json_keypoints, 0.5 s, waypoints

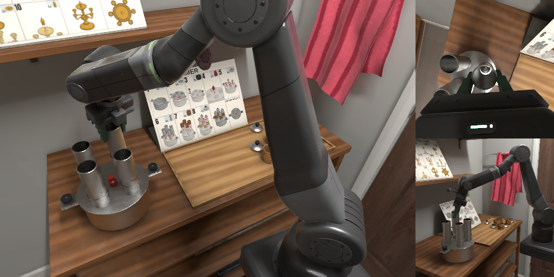R 513 376 258, 26 14 -96, 48 -88 1, 49. Base. Camera -124 322 703, 73 -27 -63, -35 -94 -1
{"arm": {"points": [481.4, 359.5, 373.1, 496.0, 406.1, 258.2, 529.4, 345.6, 258.7]}, "base": [0.0, 0.0, 0.000]}

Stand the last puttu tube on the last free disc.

{"arm": {"points": [482.1, 359.7, 365.8, 500.1, 400.5, 251.0, 526.8, 351.7, 251.3]}, "base": [0.1, -0.1, 0.000]}
